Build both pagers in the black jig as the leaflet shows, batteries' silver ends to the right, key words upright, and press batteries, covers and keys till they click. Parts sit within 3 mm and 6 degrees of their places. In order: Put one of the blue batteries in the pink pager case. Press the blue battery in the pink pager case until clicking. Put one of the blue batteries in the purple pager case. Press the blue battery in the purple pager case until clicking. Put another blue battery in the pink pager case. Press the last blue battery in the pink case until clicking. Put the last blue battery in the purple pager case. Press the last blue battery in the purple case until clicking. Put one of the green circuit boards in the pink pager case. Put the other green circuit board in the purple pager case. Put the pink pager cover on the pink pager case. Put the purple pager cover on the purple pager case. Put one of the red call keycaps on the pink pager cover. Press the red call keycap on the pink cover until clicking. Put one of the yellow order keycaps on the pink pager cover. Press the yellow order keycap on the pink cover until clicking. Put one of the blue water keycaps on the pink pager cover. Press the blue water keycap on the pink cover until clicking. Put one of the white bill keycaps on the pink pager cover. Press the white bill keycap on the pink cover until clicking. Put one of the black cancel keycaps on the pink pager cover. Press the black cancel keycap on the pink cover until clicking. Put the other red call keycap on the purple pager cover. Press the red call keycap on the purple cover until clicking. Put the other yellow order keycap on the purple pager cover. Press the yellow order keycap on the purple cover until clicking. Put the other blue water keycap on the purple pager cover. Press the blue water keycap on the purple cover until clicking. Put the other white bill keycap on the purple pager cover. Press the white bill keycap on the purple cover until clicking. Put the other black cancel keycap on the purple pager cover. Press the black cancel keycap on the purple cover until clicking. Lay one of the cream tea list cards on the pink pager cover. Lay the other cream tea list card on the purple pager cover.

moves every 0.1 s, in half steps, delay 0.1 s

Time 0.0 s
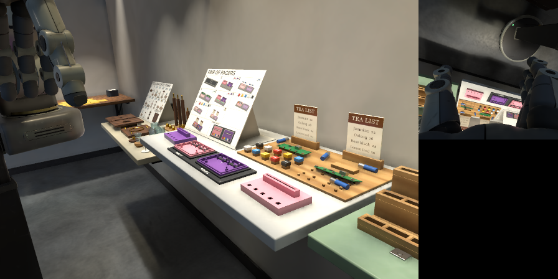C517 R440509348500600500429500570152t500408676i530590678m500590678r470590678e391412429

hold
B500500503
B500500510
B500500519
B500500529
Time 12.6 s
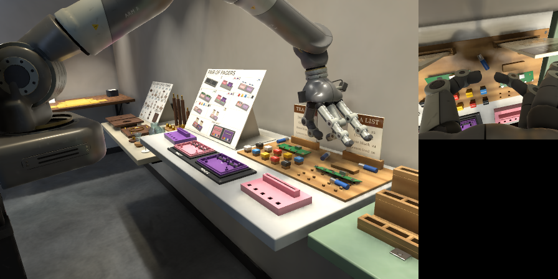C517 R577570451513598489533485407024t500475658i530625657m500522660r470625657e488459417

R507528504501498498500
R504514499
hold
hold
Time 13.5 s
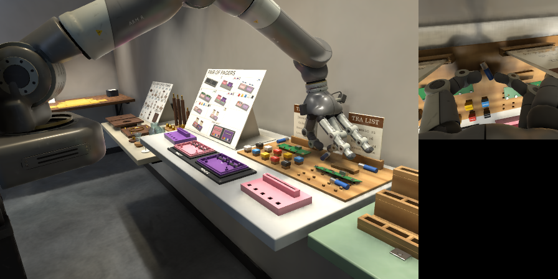C517 R579579452514598489535485408024t500475658i530625657m500522660r470625657e491466419

R500510500
R500506500
hold
hold
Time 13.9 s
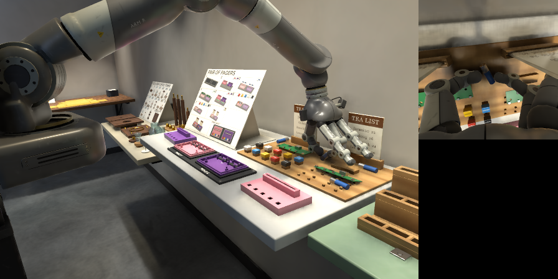C517 R579582452514598489535485407024t500475658i530625657m500522660r470625657e491467419

hold
Rt500505500m500496501
hold
Rt500505500m500495500
Rt500504500m500495500
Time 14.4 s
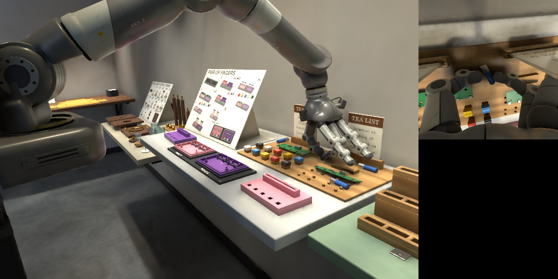C517 R579582452514598489535485407019t500478658i530625657m500520660r470625657e491467419

Rt500503500m500495500
Rt500503500m500495500
Rt500504500m500495500
Rt500504500m500494500
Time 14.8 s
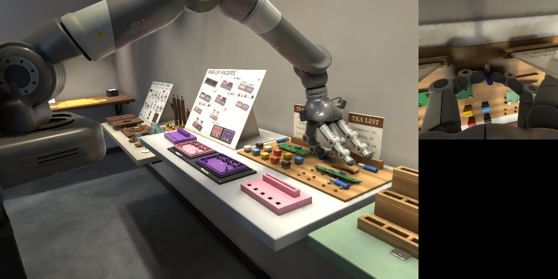C517 R579582452514598489535485408010t500481658i530625657m500515661r470625657e491467419

Rt500500499m500498499
Rt500501498i500498502m500495497r500498502
Rt500503496i500494505m500493494r500494505
Rt500505496i500490508m500493495r500490508
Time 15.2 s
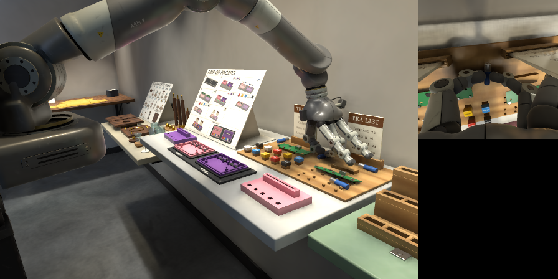C517 R579582452514598489535485408007t500482658i530624657m500512660r470624657e491467419

R498486501t500507497i500491507m500492496r500491507
R498464499500498500500i500492506r500492506
R490446501500490500500i500492505r500492505
R480438502500482500500t500506497i500492505r500492505
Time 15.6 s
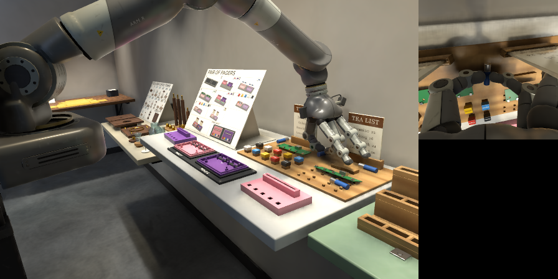C517 R579578452515598490536485408006t500482658i530614665m500512660r470614665e490465419

R468432505500472500500i500492505r500492505
R457428504500462500500i500492505r500492505
R449424504498454501500i500492505r500492505e458430462
R441422506499446502500i500493504r500493504
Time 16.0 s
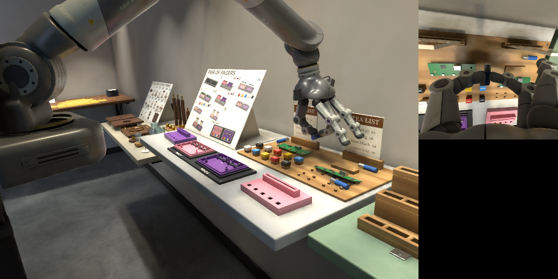C517 R572564453517598493554485417006t500483658i530605671m500512660r470605671e483451414

R438420507501440502500
R434420510501438502500
R432426511499434502500
R433436513499430502500
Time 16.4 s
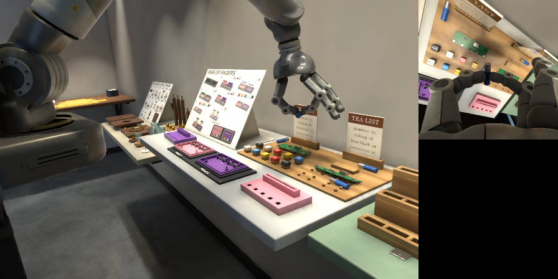C517 R559546454519598500584484448006t500483658i530599675m500512660r470599675e472436405

R436452516501430502500
R439466519501430502500e472476460
R444482522501430502500
R450492522501428502500
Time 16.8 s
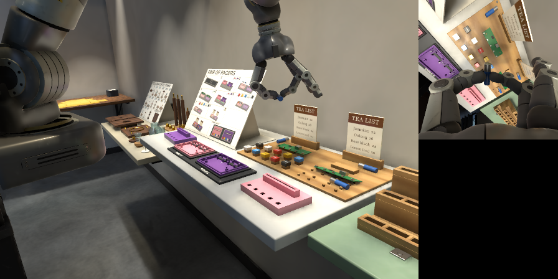C517 R544535458517598509599484499006t500483658i530598675m500512660r470599675e462427396

R450498522501428502500
R451500524501430502500
R451502524501430502500
R451502524501428502500e512510476
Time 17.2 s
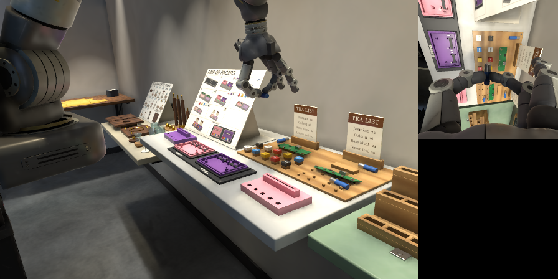C517 R533534463509598516585484550006t500483658i530598675m500512660r470599675e460426391

R451500524501428502500e514512477
R451498524500430500500e516514483
R449500525500430500500
R449500527501428502500
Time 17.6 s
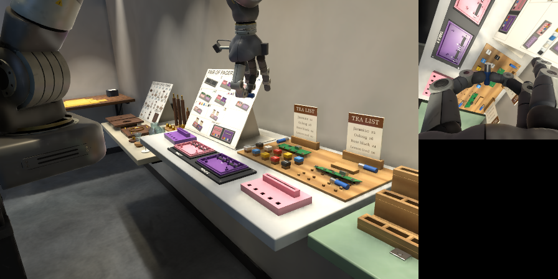C517 R522534469500598518546484587006t500483658i530598675m500512660r470598675e463428387

R451500524501428502500
R451500524501430502500
R449500527501430502500
R450500529500428500500
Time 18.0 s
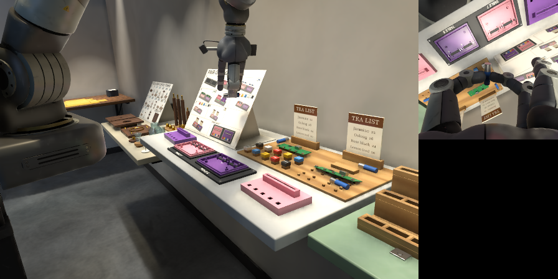C517 R510534474489598516494484598006t500483658i530598675m500512660r470598675e467431386

R449502527500428500500e525518514
R449500527500430500500e523518516
R449504527501430502500
R452510528501430502500
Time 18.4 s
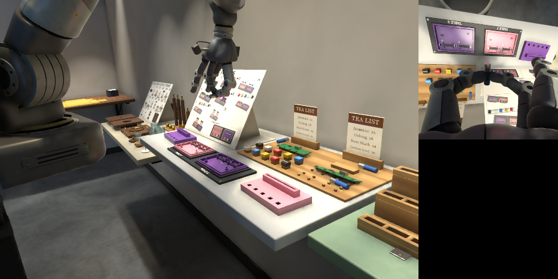C517 R499534480483598508444484581006t500483658i530598675m500512660r470598675e472435389

R455520532500430500500
R459534532500428500500
R462548536500428500500
R467562538500430500500e535546557
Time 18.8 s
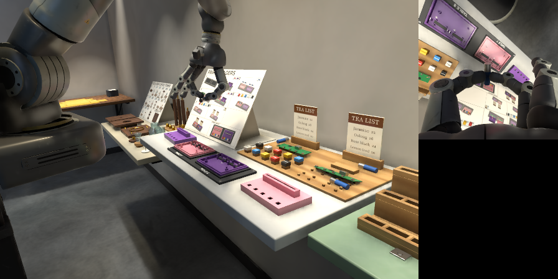C517 R489539486481598498410483540006t500483658i530598675m500512660r470598675e477439398

R469572538500432500500
R473578537500434500500
R474578534500438500500
R480576531500446500500
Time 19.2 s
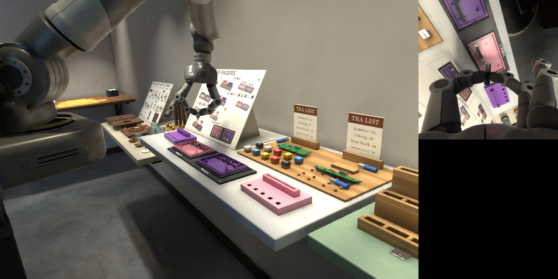C517 R482554494484598488402483489006t500483658i530598675m500512660r470598675e483450411

R484570525502456499500
R488562518502468499500e514540534
R491550511502480499500
R495538505502490499500
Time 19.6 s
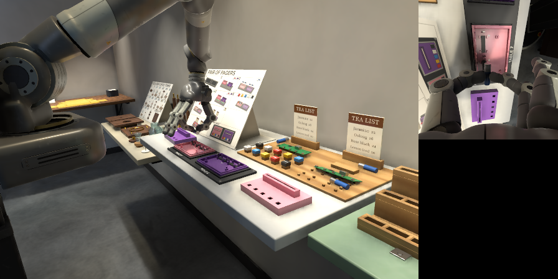C517 R478570500489598483412482456006t500483658i530598675m500512660r470598675e486459423

R498526501
hold
R500502500
hold
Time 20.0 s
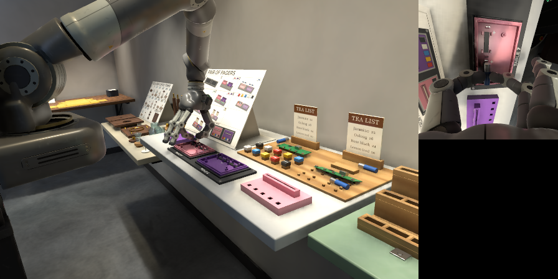C517 R478576501490598483414483452006t500483658i530598675m500512660r470598675e487463425

hold
R500506500500502500500
R502510499
R502512501
R500510500
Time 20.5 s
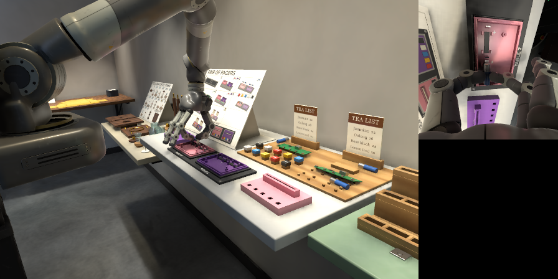C517 R478577501490598483414483453006t500483658i530598675m500512660r470598675e488463425

R500506500
hold
hold
Rt500503498i500499500m500495498r500499500
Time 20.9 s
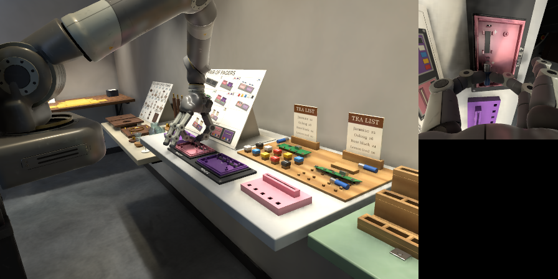C517 R478578501490598483414483453006t500483658i530598675m500512660r470598675e488464425

Rt500500501i500499500m500499500r500499500
Rt500498500i500501500m500501500r500501500
Rt500497500i500501500m500503500r500501500
Rt500495500m500505500
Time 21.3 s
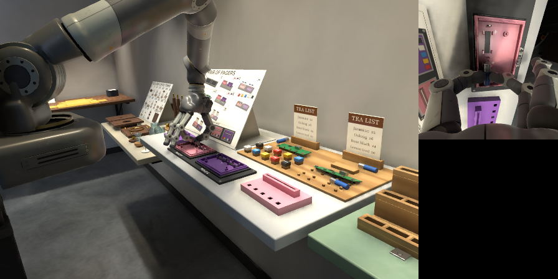C517 R478578501490598483414483453007t500482658i530599675m500512660r470599675e488464425

R500502500t500492500i500507496m500510500r500507496
Rt500494500i500514491r500514491
Rt500495500i500515490r500515490
Ri500515490r500515490
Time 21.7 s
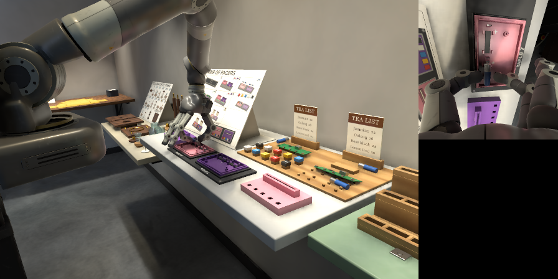C517 R478579501490598483414483453022t500476658i530607670m500521660r470607670e488464425

Rt500498500i500514490r500514490
R497488497i500510492r500510492
R493468496i500506495
R486470494t500501500r500504497
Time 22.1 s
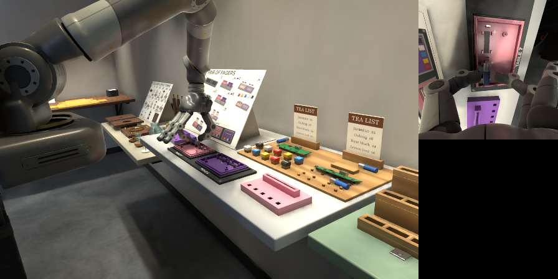C517 R478577500490598483414483453025t500474658i530621660m500523660r470621660e488464425

R480498489i500504496r500505496
R483524490r500504496e508514500
R493534496
R498534499t500500501i500504496
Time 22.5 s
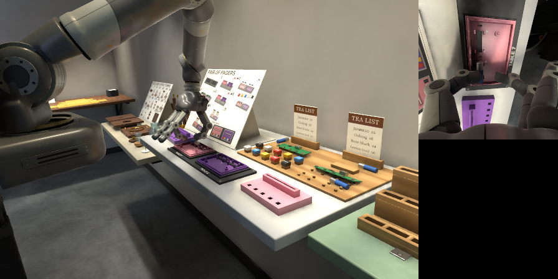C517 R474577499490598483414483452024t500476656i530622660m500523660r470624658e487462424

R498532499i500503497r500504497
R495526497
R493518496497498503500t500494509r500503497
R493502496t500493510
